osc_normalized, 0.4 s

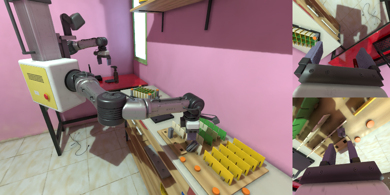R 121 -816 122, 11 -6 -99, -92 -38 -8, 34. L 448 12 336, 0 0 -100, 0 100 0, 94. Base. Camera -442 -883 557, 80 44 -41, 48 -88 -1

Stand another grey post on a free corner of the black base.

[-0.007, -0.010, -0.157, -0.006, 0.008, 0.004, 0.27, 0.000, 0.000, 0.000, 0.000, 0.000, 0.000, -1.00, 0.000, 0.000, 0.000]
